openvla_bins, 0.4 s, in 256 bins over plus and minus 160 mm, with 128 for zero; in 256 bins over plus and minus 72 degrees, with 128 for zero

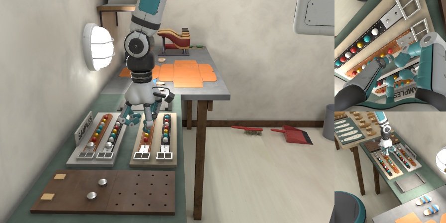R -67 49 851, 3 92 40, -100 1 4, 19, tips 0 0 146, 26 -8 109, 15 22 108, -16 21 108, -25 -9 109. Base. Camera 437, -1 -92 -40

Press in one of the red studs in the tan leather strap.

127 136 131 128 136 109 32 128 128 128 128 128 128 128 128 128 128 128 128 128 128 128 128 128 128
